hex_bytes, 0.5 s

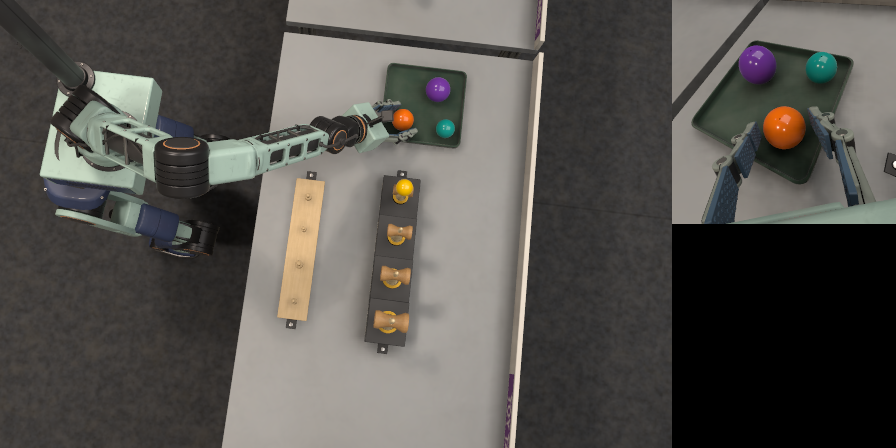R 154 1462 514, 62 69 36, 50 0 -87, 67. Base. Camera 1499, 0 98 17, 100 0 0

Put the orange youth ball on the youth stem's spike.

8078007FD800800800D06800800800
